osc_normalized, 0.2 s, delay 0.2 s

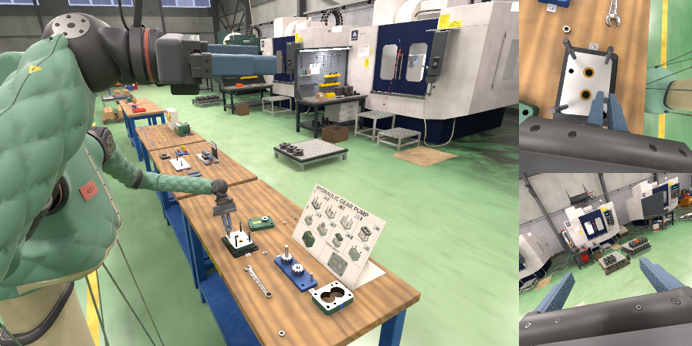R 600 -457 873, 100 3 -7, 2 -99 -11, 110. L 540 363 87, 12 -49 -86, -97 -24 0, 9. Base. Camera 539 -869 881, 12 91 -38, 99 -16 -5

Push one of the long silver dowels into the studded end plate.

[-0.001, -0.003, 0.000, 0.000, 0.000, 0.000, -1.00, -0.002, 0.000, -0.029, 0.000, 0.000, 0.000, 1.00, 0.000, 0.000, 0.000]
